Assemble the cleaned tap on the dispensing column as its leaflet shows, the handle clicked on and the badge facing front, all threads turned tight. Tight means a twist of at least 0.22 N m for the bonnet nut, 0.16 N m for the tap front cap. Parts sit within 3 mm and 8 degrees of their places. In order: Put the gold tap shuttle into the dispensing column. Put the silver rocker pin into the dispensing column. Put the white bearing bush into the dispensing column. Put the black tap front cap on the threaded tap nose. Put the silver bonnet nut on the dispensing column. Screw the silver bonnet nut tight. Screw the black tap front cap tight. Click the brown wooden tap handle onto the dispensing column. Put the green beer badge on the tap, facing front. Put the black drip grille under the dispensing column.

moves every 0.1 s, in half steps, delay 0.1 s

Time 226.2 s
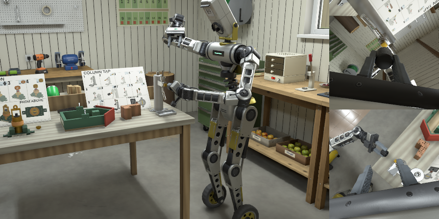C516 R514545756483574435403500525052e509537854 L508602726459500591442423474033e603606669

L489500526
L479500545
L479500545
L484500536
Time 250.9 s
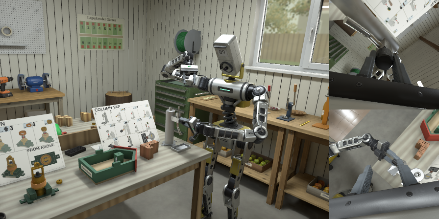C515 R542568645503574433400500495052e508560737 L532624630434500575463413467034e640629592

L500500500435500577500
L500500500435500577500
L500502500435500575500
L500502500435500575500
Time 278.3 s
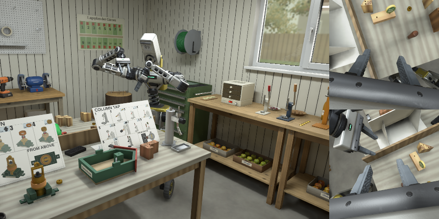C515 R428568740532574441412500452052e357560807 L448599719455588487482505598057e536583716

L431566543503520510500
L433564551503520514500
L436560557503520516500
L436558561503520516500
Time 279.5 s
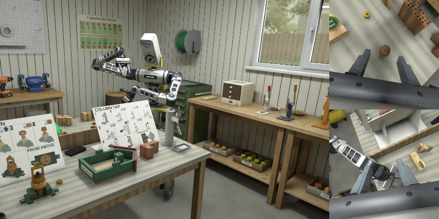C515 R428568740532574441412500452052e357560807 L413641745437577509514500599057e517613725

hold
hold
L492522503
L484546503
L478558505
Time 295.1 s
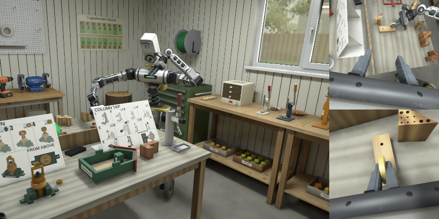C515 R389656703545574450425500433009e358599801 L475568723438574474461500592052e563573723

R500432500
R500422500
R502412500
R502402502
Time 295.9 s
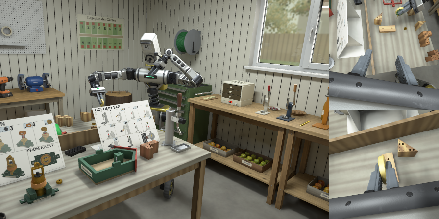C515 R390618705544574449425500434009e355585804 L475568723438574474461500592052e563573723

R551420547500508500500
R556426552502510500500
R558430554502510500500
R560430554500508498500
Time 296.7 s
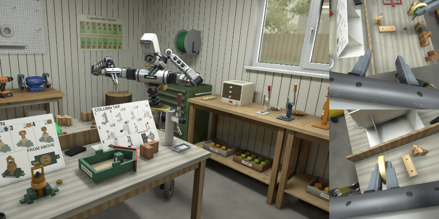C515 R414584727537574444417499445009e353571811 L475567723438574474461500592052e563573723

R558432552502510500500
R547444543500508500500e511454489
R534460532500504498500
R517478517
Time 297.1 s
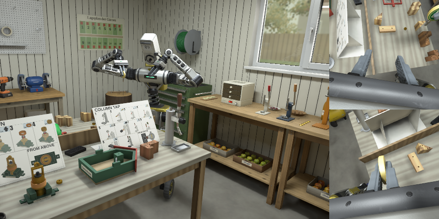C515 R426570738532574441413499451009e356562808 L475567723438574474461500592052e563573723

R506492506
R502500500500500500500
R500500498
hold
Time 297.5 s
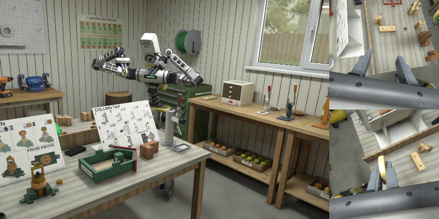C515 R428567740533574441412500452009e356560807 L475568723438574474461500592052e563573723

B499500497
B498500492
B497500486
R500500502 B496500480
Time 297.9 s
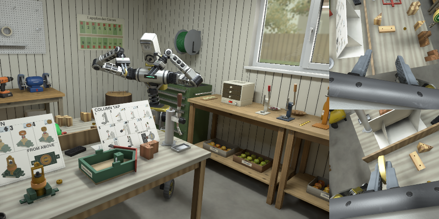C515 R427567741532574441412500453009e356560809 L474568724438574475462500592052e562573723

B495500474
R498500502 B493500469
B492500464
B491501458
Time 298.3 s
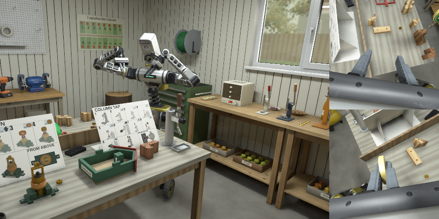C515 R422567747527574439409500459009e357560821 L468568727436574480469500595052e555573719

B490501453
L500500500 B489500448
B489500444
L498500502 B488501439
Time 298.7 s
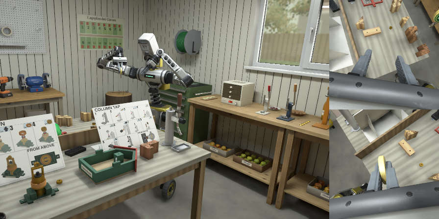C515 R414567761518574436404500473009e360560842 L457568734434574489483500598052e542573714

B487501435
B486501432
B485501429
B484501426
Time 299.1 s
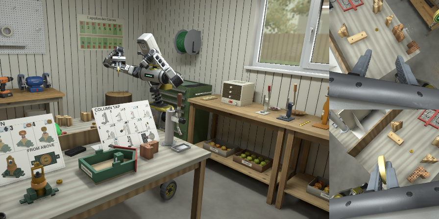C515 R406567780506574433400500492009e369560871 L443568746433574502502500600052e522573709

B484501423
R500500502 B483501420
B483501418
R500500500500502500500 B483501417
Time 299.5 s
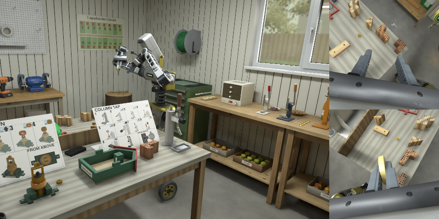C515 R402567806490574434401500515009e387560903 L429568763436574517526500597052e498573709

B483502416
L500500500500502500500 B482502416
B482501415
B482501415
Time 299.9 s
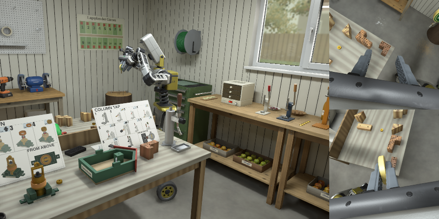C515 R404568833473574439409500541009e414560931 L420568786442575533550500587052e473573716

R500500502 B483501416
B483502417
B483502418
B483501419
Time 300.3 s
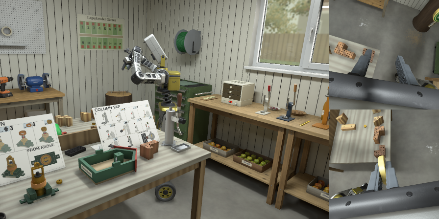C515 R414568860458574448422500563009e449560952 L417568810453575547571500571052e450573729

B484501422
B484501425
B485501427
B486501430
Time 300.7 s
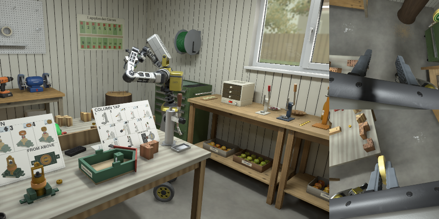C515 R429568882447574459439500580009e484560962 L419568832466575557585500552052e432573746

B486501434
B487501438
B488500442
B489500447
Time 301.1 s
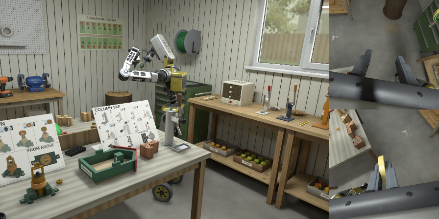C515 R445568897439574471457500590009e516560964 L426568850478575563594500533052e421573763

R498500500 L498500500 B490500451
B491501456
B492501461
R500500498 L500500498 B493500467
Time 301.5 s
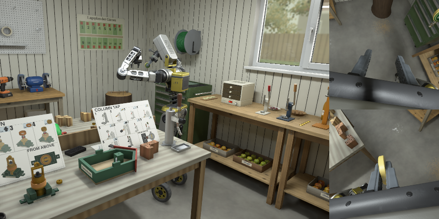C515 R459567906436574481471500596009e539560962 L433567863488575566598500519052e414573777

R500500498 B494500472
R500500500500498500500 L500500500500498500500 B495500478
B497500484
R498500498 L498500498 B498500490
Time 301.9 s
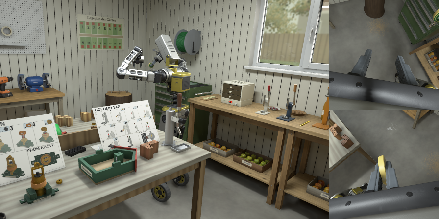C515 R467567910434574486479500598009e552560959 L438567869493575566599500511052e412573786

B499500495
B498500499
B493500500
B487500500
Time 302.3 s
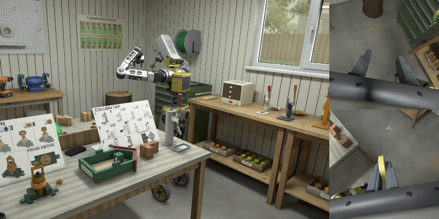C515 R469568910434574487481500598009e555560958 L439568870494575566600500509052e412573787

B482500499
B477500499
B471500498
B466500498
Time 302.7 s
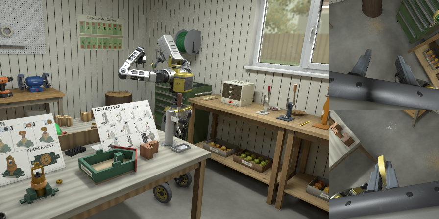C515 R475568906434574487481500598009e561560953 L445568866494575566600500509052e418573783

B461500498
B456500499
B452500498
B448500498
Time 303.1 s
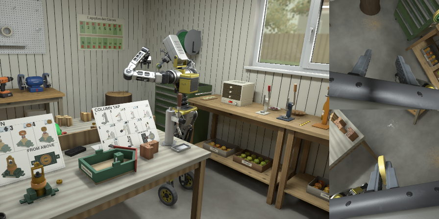C515 R489568896434574487481500598009e575560943 L458568856495575566600500508052e431573773

B444500498
B440500498
B437500497
B435500497
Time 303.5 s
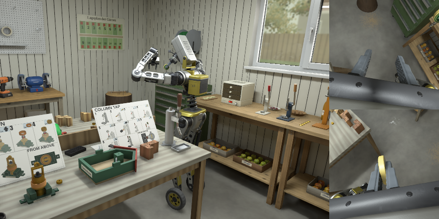C515 R509568882434574488482500598009e595560928 L478568842495575566600500508052e450573759

B433501497
B431501497
B429500497
B427500497
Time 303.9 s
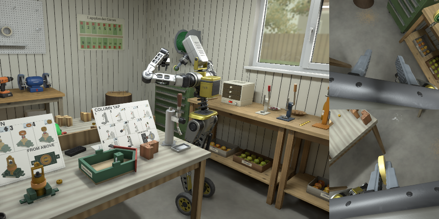C515 R533568864434574488483500599009e620560910 L501568825496575567600500507052e472573742

B426500497
B427500497
B427500497
B427500497
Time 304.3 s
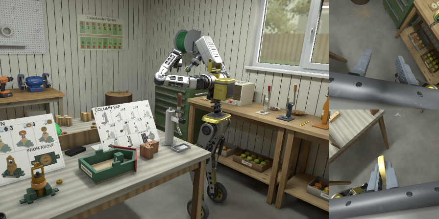C515 R559567844434574489484500599009e646560889 L527567805496574567600500506052e497573723

B428500497
B430500497
B432501497
B434501497
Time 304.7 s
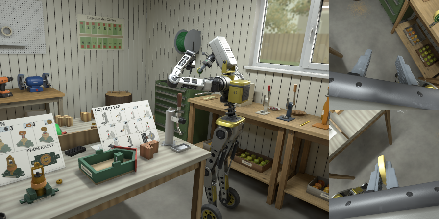C515 R584567825434574490485500599009e672560869 L552567786497574567600500505052e522573705

B437500497
B440500498
B443500498
B447500498
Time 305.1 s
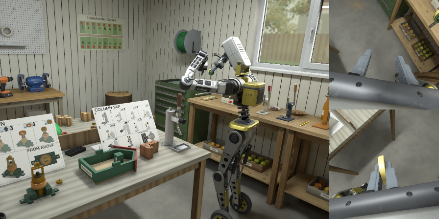C515 R606567808434574490486500599009e694560851 L574567769497574567600500504052e543573688

B451500498
B455500498
B460500498
B465500499
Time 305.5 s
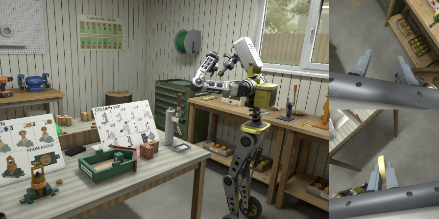C515 R624567794434574491486500599009e712560837 L591567756498574567600500503052e559573674

B470500499
B475500499
B480500499
B486500499
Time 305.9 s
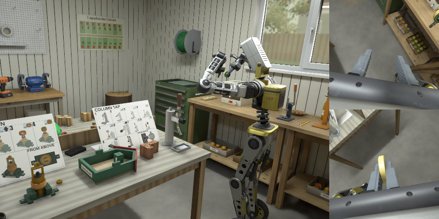C515 R635567785433574491487500599009e723560828 L602567747498574567600500503052e570573666

B492500499
hold
hold
hold
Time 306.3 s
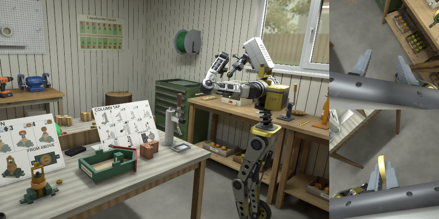C515 R638567783433574491487500599009e726560825 L605567745498574567600500503052e573573664

hold
hold
hold
B500500504
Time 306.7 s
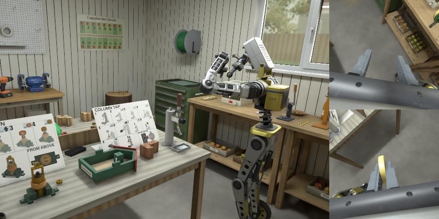C515 R638567783434574491487500599009e726560825 L605567745498574567600500503052e573573664

B501500512
B502500520
B502500527
B502500535
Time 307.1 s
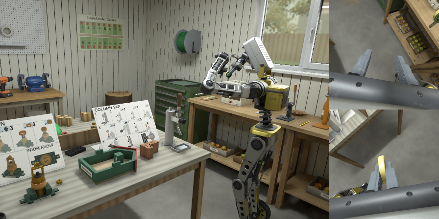C515 R635567781434574489484500599009e722560827 L603567742496575567600500506052e574573660

L500500498 B502500542
R498500498 B503500548
R498500498 B504500554
B504500560
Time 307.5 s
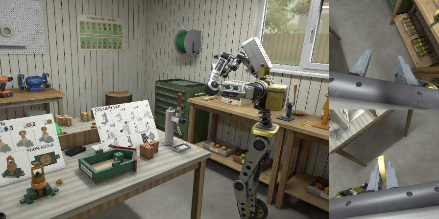C515 R625567774436574481472500596009e705560830 L598567731488574566598500518052e579573646

B504501565
L500500498 B504501570
B505500574
B505500577
